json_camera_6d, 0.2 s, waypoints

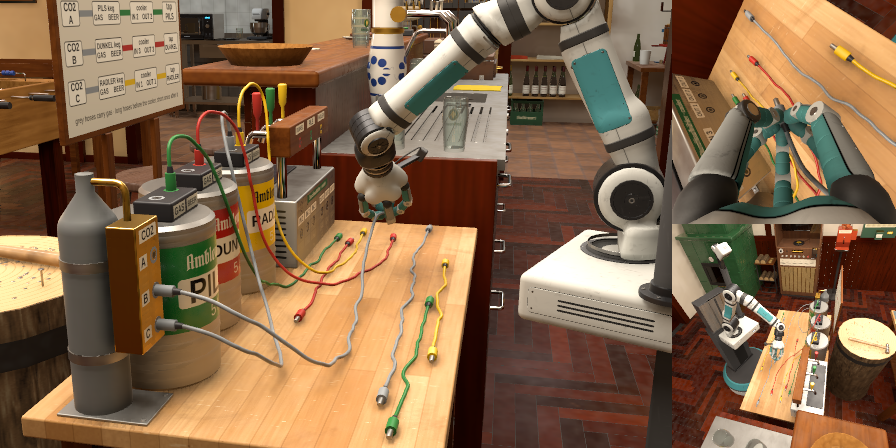R 107 -25 1646, 17 57 80, -41 78 -47, 9, tips 0 -12 143, 11 -4 143, 9 9 143, -10 9 144, -12 -4 143. Base. Camera 547, 0 -96 -27
{"arm": {"position": [0.107, -0.025, 1.646], "rotation": [0.896, 0.253, -0.365, -0.412, 0.780, -0.471], "gripper": 0.009, "thumb": [0.000, -0.012, 0.143], "index": [0.011, -0.004, 0.143], "middle": [0.009, 0.009, 0.143], "ring": [-0.010, 0.009, 0.144], "little": [-0.012, -0.004, 0.143]}, "base": [0.000, 0.000, 0.000]}

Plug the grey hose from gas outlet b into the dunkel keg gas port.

{"arm": {"position": [0.081, -0.053, 1.607], "rotation": [0.822, 0.346, -0.452, -0.551, 0.684, -0.478], "gripper": 0.000, "thumb": [0.000, -0.004, 0.138], "index": [-0.002, 0.000, 0.134], "middle": [-0.001, -0.002, 0.135], "ring": [0.002, -0.002, 0.134], "little": [0.001, 0.000, 0.134]}, "base": [0.000, 0.000, 0.000]}
